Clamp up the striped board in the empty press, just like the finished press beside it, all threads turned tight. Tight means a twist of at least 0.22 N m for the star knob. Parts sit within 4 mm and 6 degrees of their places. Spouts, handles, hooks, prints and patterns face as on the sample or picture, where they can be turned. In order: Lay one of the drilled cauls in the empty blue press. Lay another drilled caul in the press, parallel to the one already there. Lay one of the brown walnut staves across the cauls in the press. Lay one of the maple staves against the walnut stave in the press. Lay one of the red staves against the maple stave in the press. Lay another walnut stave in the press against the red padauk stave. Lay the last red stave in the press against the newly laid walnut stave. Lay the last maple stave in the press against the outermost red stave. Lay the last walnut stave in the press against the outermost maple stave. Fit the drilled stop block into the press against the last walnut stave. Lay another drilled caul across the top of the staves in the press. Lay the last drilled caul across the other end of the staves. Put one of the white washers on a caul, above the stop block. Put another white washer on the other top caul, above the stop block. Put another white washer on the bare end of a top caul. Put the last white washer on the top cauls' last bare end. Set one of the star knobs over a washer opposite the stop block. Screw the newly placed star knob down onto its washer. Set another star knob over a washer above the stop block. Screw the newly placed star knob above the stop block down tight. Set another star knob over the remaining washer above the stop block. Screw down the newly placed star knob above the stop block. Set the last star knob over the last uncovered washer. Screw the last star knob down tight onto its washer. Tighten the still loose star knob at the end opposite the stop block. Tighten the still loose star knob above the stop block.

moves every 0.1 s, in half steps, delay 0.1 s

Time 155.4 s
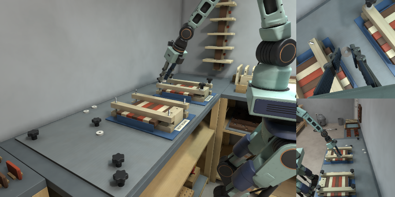C519 R522559502468586540578499563029e592436437

R496502389497488499500
R496502387498488501500
R498502388500486500500
R498504388499486498500
R497504386499486498500
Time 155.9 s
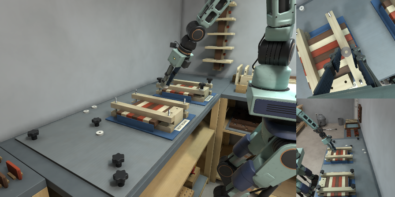C519 R521559468463586535568499573029e602435419

R498504388500486500500
R501504389500486500500
R500506387498488501500
R498506388497488499500
R498510399499488498500
